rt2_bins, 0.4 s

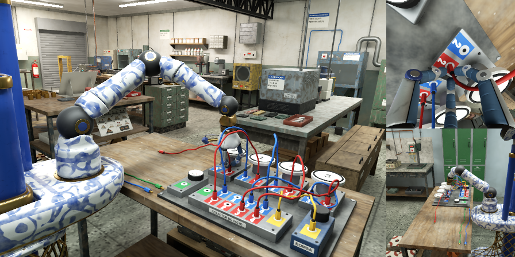R 533 -292 937, 23 6 -97, 95 19 24, 16, tips 0 -17 142, 14 8 144, -13 8 144. Base. Camera -357 -847 1363, 74 62 -26, 65 -76 3

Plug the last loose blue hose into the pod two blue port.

0 112 149 177 120 159 138 186 128 124 130 130 129 129 126 129 130 128 128 128
